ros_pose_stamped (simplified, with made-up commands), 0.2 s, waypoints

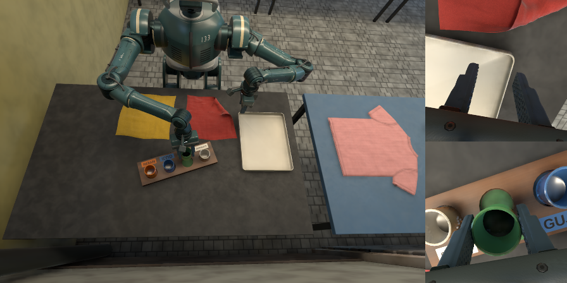R 550 -10 883, 33 7 -94, 23 -97 1, 48. L 319 248 931, 0 0 -100, -100 0 0, 41. Base. Camera 895 27 1796, -41 8 -91, 1 100 8
right_pose: {position: {x: 0.5504, y: -0.0102, z: 0.8826}, orientation: {x: -0.978, y: -0.116, z: -0.171, w: 0.016}}
right_gripper: {position: 0.0479}
left_pose: {position: {x: 0.3194, y: 0.2476, z: 0.9312}, orientation: {x: -0.706, y: 0.708, z: 0.000, w: 0.000}}
left_gripper: {position: 0.0415}
base: {forward: 0.0000, left: 0.0000, turn_left: 0.000}

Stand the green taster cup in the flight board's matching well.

right_pose: {position: {x: 0.5653, y: -0.0062, z: 0.8686}, orientation: {x: -0.978, y: -0.117, z: -0.173, w: 0.016}}
right_gripper: {position: 0.0453}
left_pose: {position: {x: 0.3194, y: 0.2475, z: 0.9312}, orientation: {x: -0.706, y: 0.708, z: 0.000, w: 0.000}}
